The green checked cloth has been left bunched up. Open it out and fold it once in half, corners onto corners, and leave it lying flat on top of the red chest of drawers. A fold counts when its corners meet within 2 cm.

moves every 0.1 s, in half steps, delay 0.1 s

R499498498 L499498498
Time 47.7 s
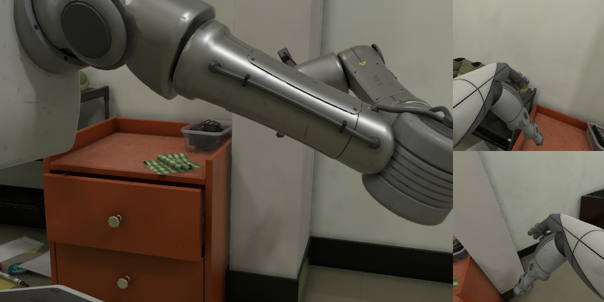C514 R540555521464566566582488556104t509490633i525612635m507613635r489613631e552540389 L388537588564550558542541419103t509510633i525388635m507387635r489387631e285540511

Lt500502500i500498499m500499500
Lt499509497i500488495m500493497r500497499
Lt498519490i500479487m500484490r500492495
Lt498524486i500476481m500477484r500482488
Lt498519487i500482483m500479483r500475482
Lt499510491i500490489m500489489r500483486
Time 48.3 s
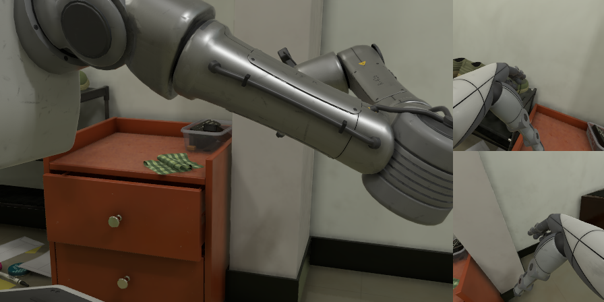C514 R539555521464566566582488556104t509490633i525612635m507613635r489613631e552540389 L388537588564550558542540419103t506532621i525364619m507367622r489373623e285540511

Lt500504495m500494493
Lr500495494
Li500501500m500500501r500498499
L502500499t500497502i500504504m500505505r500505505
L504500499500502500500t501493505i500507508m500508508r500510509
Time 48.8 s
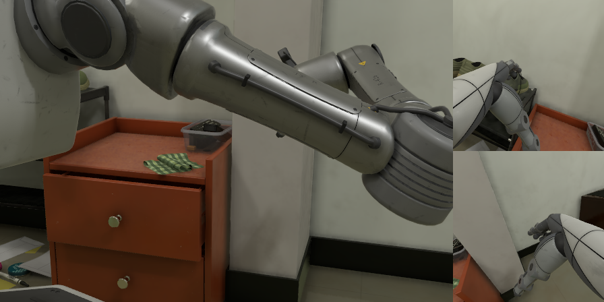C514 R539555521464566566582488556104t509490633i525612635m507613635r489613631e552540389 L388537588564550558542540419103t506538615i525359612m507359614r489358610e285540511

L512504498500506506500t500492508i500510509m500510508r500512510
L523508499496510511500t501489508i500511509m500510508r500511509
L536514499495516515500t501489506i500511508m500511508r500511508
L546518498494520518500t501489505i500511508m500511508r500511507e511466543
L550520497496522520500t501493503i500511507m500511507r500511506e516462549
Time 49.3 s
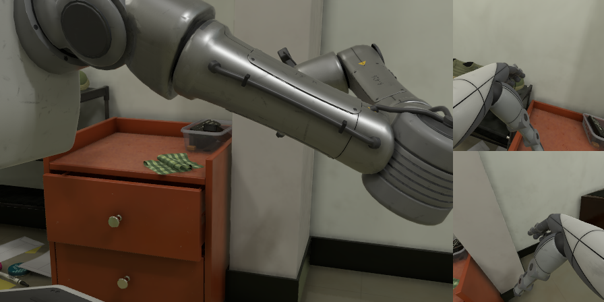C514 R539555521464566566582488556104t509490633i525612635m507613635r489613631e552539389 L394540588564558550530541414103t507523626i525374626m507375628r489377625e287535518

L553520497494522521500i500511507m500511507r500510505
L553520497493524522500t500498500i500510506m500511504r500510503
L553518497494524521500t500496502i500511503m500511502r500510501
L553520497494522521500t501493504i500511501m500510500r500510500
L554520499493522522500t501491504i500509500m500510500r500510500
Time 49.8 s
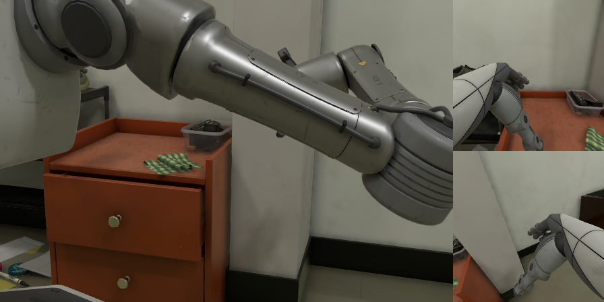C514 R539555521464566566582488556104t509490633i525612635m507613635r489613631e552540389 L409547587560573533503540408103t508515630i525393637m506393635r489394631e294528532

L554520499493524522500t501490503m500510500r500510500
L554520496494524521500t502489501i500505499m500511500r500511500
L554520496493522519500t501491500i500508499m500511500r500511500
L554520499493522519500t501492500i500510500m500510500r500511500e547484549
L554520499494524521500t501492500i500510500m500505500r500505500e552484548
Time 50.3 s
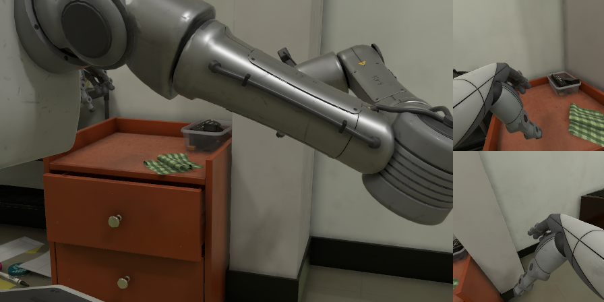C514 R539555521464566566582488556104t509490633i525612635m507613635r489613631e552540389 L424554586550585516476532408075t510499634i525406635m506410635r489412631e306525545

L556520497493524522500t502490500i500505500m500505500r500503500e555492545
L554520496494522521500t502489500i500505500e559490544
L554522496494522521500t502489500i500505500e562494542
L556522497494522521500t500495500m500502500e566494541
L556520497494522521500t501483498i499512499m500506499
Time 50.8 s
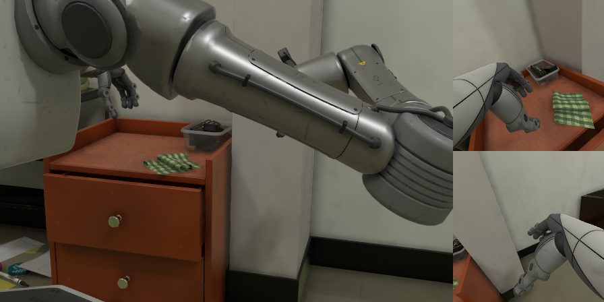C514 R539555521464566566582488556104t509490633i525612635m507613635r489613631e552539389 L438561585533595502451518415051t513484634i525417635m506417635r489416631e322523557

L556520497494522521500t500499500i501500500m501500500
L556522497494522521500t500501500i501497500m500498500
L554526496496524520500
L553530494500524518500
L551536496505524515500
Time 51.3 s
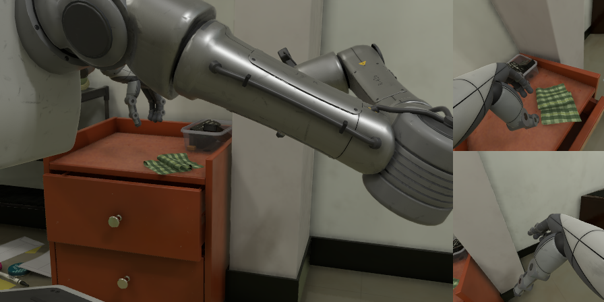C514 R539555521464566566582488556104t509490633i525612635m507613635r489613631e552539389 L453569584512599492431502427047t514481634i525418635m506417635r489416631e342521565

L550544494510524512500
L544544494512522508500
L536536493511518507500
L523526496507512505500
L512512498504506502500
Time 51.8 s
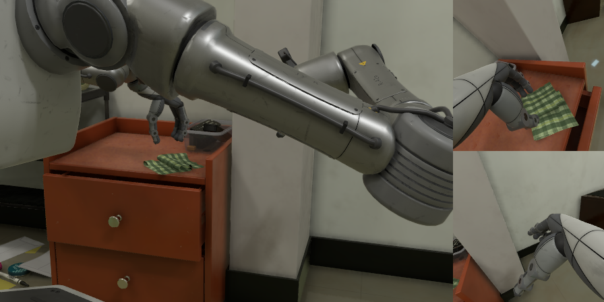C514 R540555521464566566582488556104t509490633i525612635m507613635r489613631e552539389 L465580583501600499418500443047t513481634i525417635m506417635r489416631e355526567

L503504497
hold
L497498500500500500500
hold
hold
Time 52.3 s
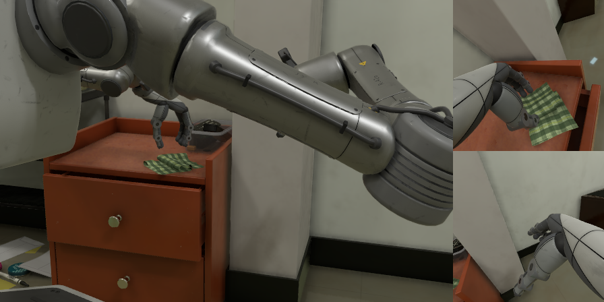C514 R540555521464566566582488556104t509490633i525612635m507613635r489613631e552539389 L466581582500600500417500444047t513481634i525417635m506417635r489416631e355526567

L500498500
hold
L500504500
L498510501
L497524500
L497534500
L498538501
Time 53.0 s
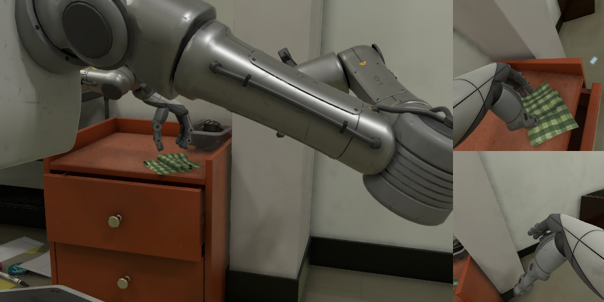C514 R540555521464566566582488556104t509490633i525612635m507613635r489613631e552539389 L466586583500600500417500444047t513481634i525417635m506417635r489416631e355530566

L498534501e505514496
L500526500e503510497
L499516498
L499510498
L498504501
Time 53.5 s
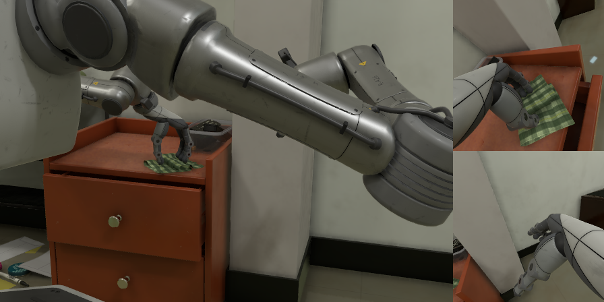C514 R540555521464566566582488556104t509490633i525612635m507613635r489613631e552540389 L466593583500600500417500444047t513481634i525417635m506417635r489416631e356533565

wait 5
L499498498
hold
hold
hold
L497500500
L497502500
L499506498
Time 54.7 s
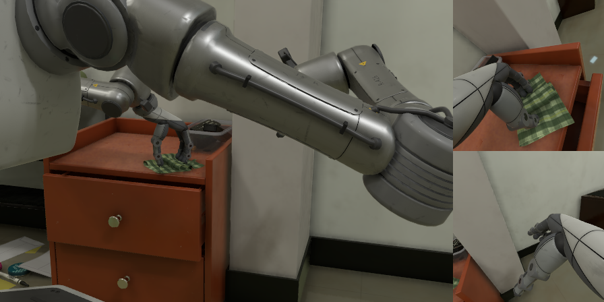C514 R540555521464566566582488556104t509490633i525612635m507613635r489613631e552540389 L465594583500600500417500444047t513481634i525417635m506417635r489416631e356533565

L500508500
L497508500
L496508501500498500500
L491508505500494500500i499499501m500499501
L485508510498488501500
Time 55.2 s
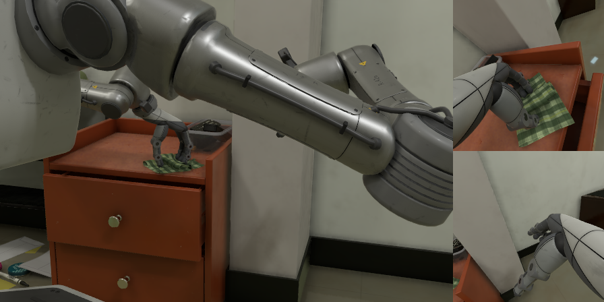C514 R540555521464566566582488556104t509490633i525612635m507613635r489613631e552540389 L466594583501600500418501443047t513481634i525418635m506418635r489416631e355534564

L475508516498480501500t500500501
L466508521500472503500
L462508527500468503500
L461508528498466501500t500501500
L461508528498466501500
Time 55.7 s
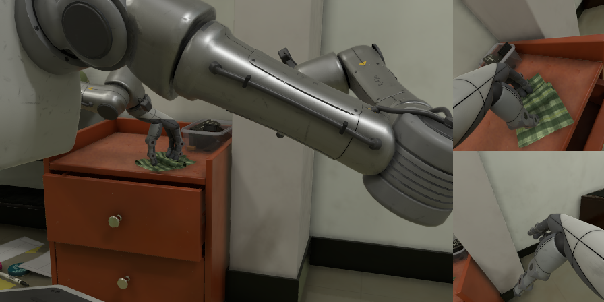C514 R540555521464566566582488556104t509490633i525612635m507613635r489613631e552540389 L459594589501600500432501426047t513481634i525417636m506417635r489416631e351536563

L462508527500466503500
L462508527501468502500i500500499
L461508528501468502500
L462508527500468503500
L467508523498470501500
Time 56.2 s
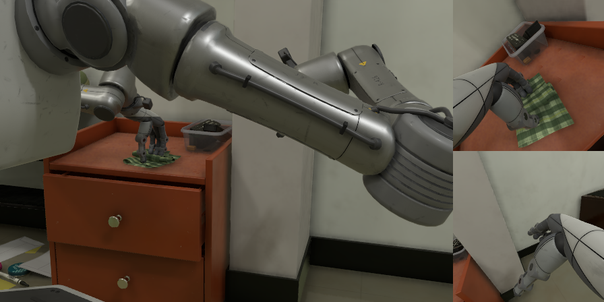C514 R540555521464566566582488556104t509490633i525612635m507613635r489613631e552540389 L449594597501600501458501409048t513482634i525417635m506417635r489416631e349539561

L473506518498476501500
L479506513501484502500i500500501m501499501
L487508506501490502500
hold
Lt500499500
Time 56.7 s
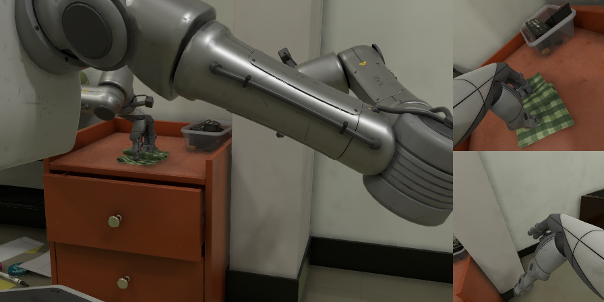C514 R540555521464566566582488556104t509490633i525612635m507613635r489613631e552540389 L444594601500600501473501404047t513482634i525418636m507418635r489416631e349540561

Lm499498501
hold
Lt500503500i500496500m499494501r500497500
L497506500t499507500i500491500m500490500r500494500
Lt498512499i500487499m500485499r500491500
Lt498515499i500484499m500483499r500490500
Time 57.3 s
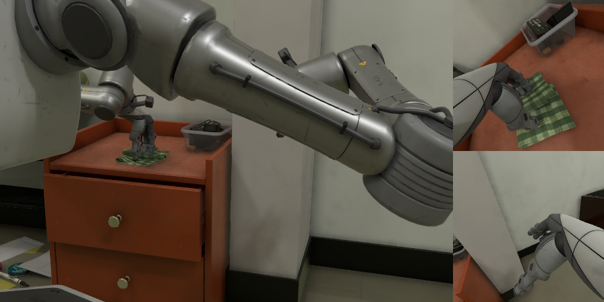C514 R540555521464566566582488556104t509490633i525612635m507613635r489613631e552540389 L444594601500600501473501404062t512488634i525409635m506409635r489410631e349540561

L499506498t497517499i500483499m500482499r500489500
Lt497517498i500484498m500483499r500489500
L499506498t498517498i500488499m500484499r500489500
Lt498515496i500495500m500485498r500490500
Lt498513496i500498500m499487498r500490499
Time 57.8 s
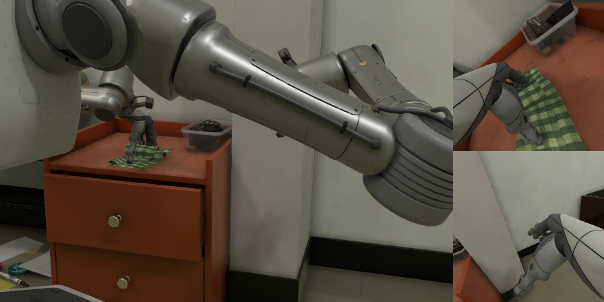C514 R540555521464566566582488556104t509490633i525612635m507613635r489613631e552540389 L444595601500600501473501404103t508516631i525386634m507381633r489392632e349540560

L499504498t499506497i500496498m499489496r500490497
L499504498t500501498i500492495m500494495r500490495
L499504498t500502498i500489492m501500496r500491494
Lt499505497i500487489m501499496r500489493
L499500498t499509496i500489492m500496495r500491494
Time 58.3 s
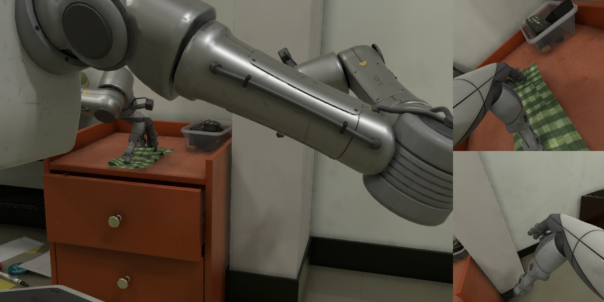C514 R540555521464566566582488556104t509490633i525612635m507613635r489613631e552540389 L444596601500600501473500404103t507523627i525374625m507373627r489376624e349540560

L499502498i500495497m500496496r500493495
Lr500496497
L500502500i500501501
L500502500
L498502501
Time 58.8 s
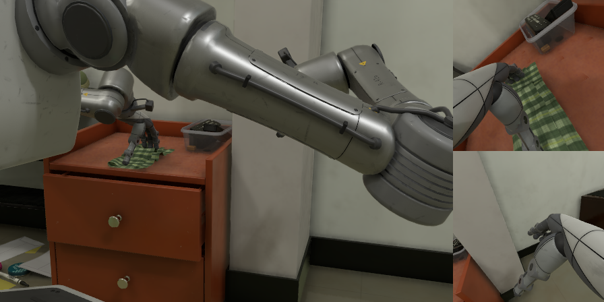C514 R540555521464566566582488556104t509490633i525612635m507613635r489613631e552540389 L444596601500600500473500404103t506530624i525369622m507369623r489368619e349541560

L498502501
L498502501
L498504501
L498506501
L498506501
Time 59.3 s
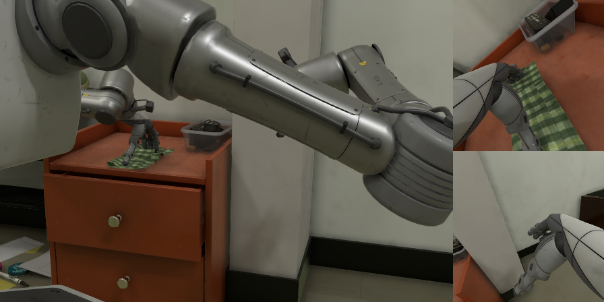C514 R540555521464566566582488556104t509490633i525612635m507613635r489613631e552540389 L444597601500600500473500404103t506531623i525369622m507368623r489368619e349541560

L498506501500500500500t500498501
Lt500497502
L497506500m500501501
L496506501t500496502
L497508503
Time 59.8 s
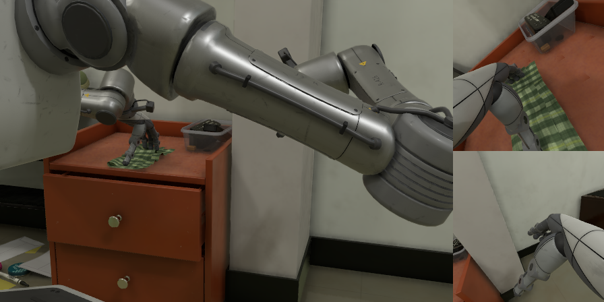C514 R540555521464566566582488556104t509490633i525612635m507613635r489613631e552540389 L444597602499600500473500404103t506532623i525369622m507368622r489368619e349541560

L497508503t500496502
L496506501499500498500t501495503
L496508501m500502502
L497508503
Lt500496502
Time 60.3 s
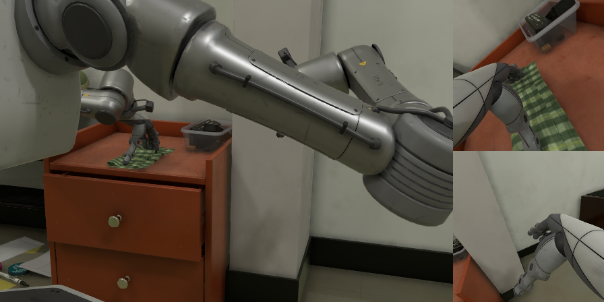C514 R540555521464566566582488556104t509490633i525612635m507613635r489613631e552540389 L444597602500600500473500404103t506532622i525369622m507368623r489368619e349541560

Lt500497502
Lm499503502
L497508503t500498502
hold
Lt500498501
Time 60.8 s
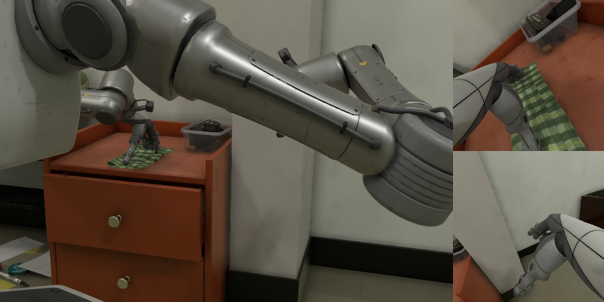C514 R540555521464566566582488556104t509490633i525612635m507613635r489613631e552540389 L444597603500600500473500404103t506533622i525369622m507368623r489368619e349541560

L497506500
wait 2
Lt500499501
hold
Ri498500500m499491500r500498500 Lm499502501
Ri496500500m498468493r499474500
Ri493500500m499444471r499442481
Ri494500499m501451453r500439454
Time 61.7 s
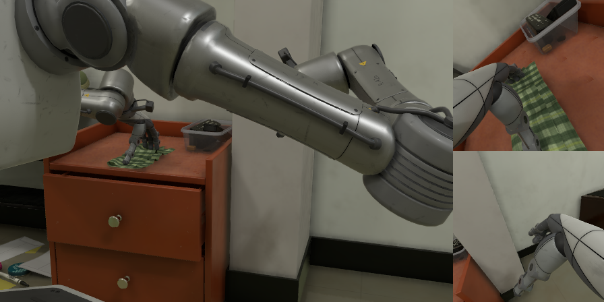C514 R540555521464566566582488556087t509490633i520612635m503574625r487579628e552540389 L444597603500600500473501404103t506533622i525369622m506369623r489368619e349541560

Rm503473457r501464445
Rm502492477r501490463 Lt500499500
Rm500498492
Rm500499497r501500496
Rt500504501i499501500
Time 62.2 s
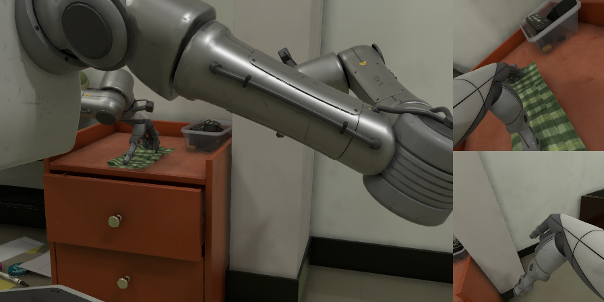C514 R540555521464566566582488556071t509490633i517608636m507547581r489543572e552540389 L444597603500600501473501404103t506533621i525369622m506369623r489368619e349541560

R497498503t501507501i499497500 L496504498t500500501
R489500509500498500500t502510501i500494500 L496502498496500498500t500501500m500502501
R471502522497492500500t501504500i500496500 L497498500496500495500
R453504535496488501500t500502499i500497499 L497492500495498491500
R437506549496486501500t500502500i500497500 L496486501494498487500t500498502
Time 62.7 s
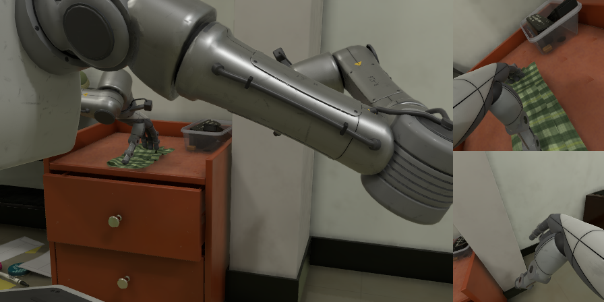C514 R534556526461567563579490561059t510499634i516602636m507547580r489543572e553541395 L443596603504600499474500404103t506534621i525369622m506370624r489368619e347541560

R425508556496482501500t500501500i500501500 L496480501494500484500t500497502
R420510560493480501500t500511501i500490501m500500498r500500498 L496478501494500484500m500499499
R420508563493480501500t500501500i500499500m500501500r500500499 L497478500494500484500m500498499
R420508563494482502500t500505500i500495500m500501500 L497478500495500485500
R419508562494482502500t500497499i500504499m500500501r500500501e479522592 L496478498495500485500
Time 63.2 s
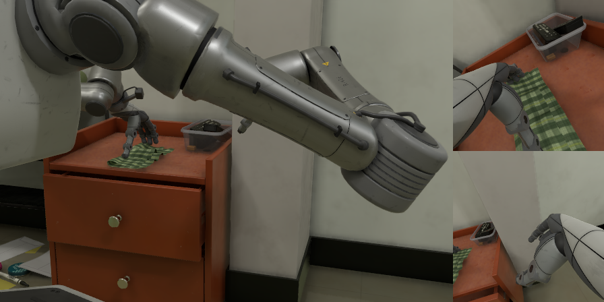C514 R512559542450570551567495574051t511505634i516597636m507548580r489543571e551546419 L443591603518598493474498404103t506531623i525369622m506369623r489368619e341540558

R419510562496480501500 L497478500494500484500t500499500
R419510562496480501500 L496478501494500484500
R421510562494482502500 L496478501496500483500
R421510562494482502500 L497480500496500483500
R423514563494482500500 L499480498495500485500
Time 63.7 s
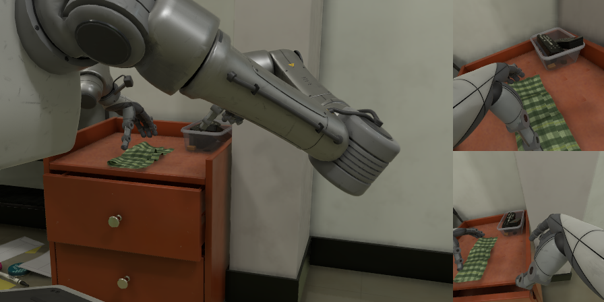C514 R489563559440571536552500585054t511503634i516599635m507547580r489543571e544549443 L443586603533594489473498404103t506530623i525369622m506369623r489368619e334539556

R427518565496484498500e454504584 L499484498495500488500
R432528566497484497500e448508578 L500490497497500490500
R438536569496486495500e446504575 L502494496497500490500
R442542571498488494500 L503496495498500491500
R442544571499490493500 L503498495498498494500
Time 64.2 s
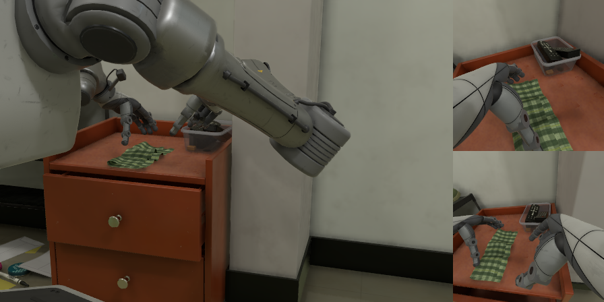C514 R470571578438575523538503592054t511503634i516599635m507547580r489543571e530549466 L444583602542590486473497404103t506530623i525369622m506369623r489368619e331540555

R445544571499490493500 L505500493498500494500
R448542568499490493500 L503498495499500493500
R456536556500492494500 L502498496498500494500
R465528543500494497500 L502498496499500496500
R482516526 L503496497500500497500
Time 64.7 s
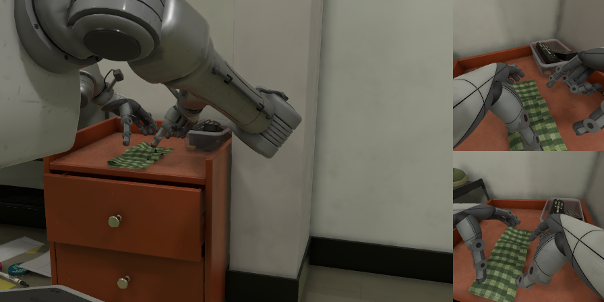C514 R456582595440578516529503596054t511503634i516599635m507547580r489543571e513546482 L445583601547587484473497404103t506530623i525369622m506369623r489368619e330542553

R493506511502500499500
hold
R502498499
hold
R502498499
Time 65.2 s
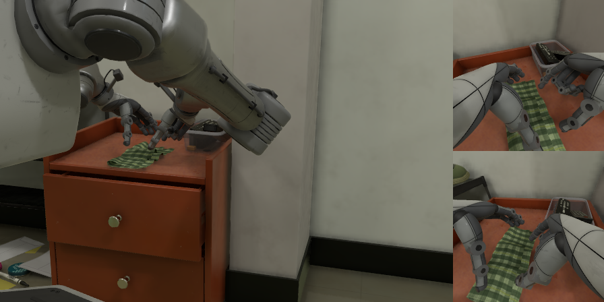C514 R456584596440579516529503596054t511503634i516599635m507547580r489543571e512546483 L445583601547587484473497404103t506530623i525369622m506369623r489368619e330542553

hold
Lt500498502i498503503m500510503r500503501
L500498497t501492505i495509507m498543501r499523505
Lt501486507i493515510m499572480r499570492
Lt502484507i494515509m501565459r500579465
Lr501553449
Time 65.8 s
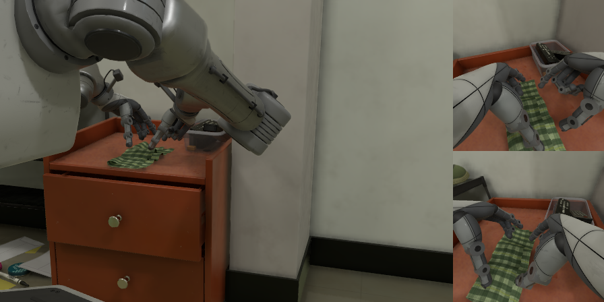C514 R456584596440579516529502596054t511503634i516599635m507547580r489543571e512546483 L445583601547587484473497404087t508516631i518382632m505442603r487439609e330542553

Lr502518464
Lm500502493
Lm500501494r501500495
hold
R499502498 L502502499500498500500
